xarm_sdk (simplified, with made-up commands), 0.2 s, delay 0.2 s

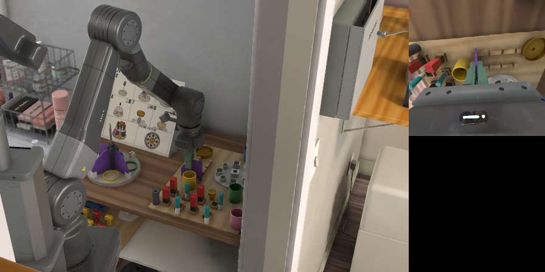R 458 -286 65, 0 0 -100, 95 -31 0, 3. Base. Camera -1002 -455 1126, 84 7 -55, 9 -100 1
arm.set_servo_cartesian([457.7, -286.4, 65.3, -179.9, 0.0, 71.8])
arm.set_gripper_position(23)
base.move(0.0, 0.0, 0.0)

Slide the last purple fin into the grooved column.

arm.set_servo_cartesian([461.6, -274.7, 110.3, -179.8, -0.1, 65.5])
arm.set_gripper_position(0)
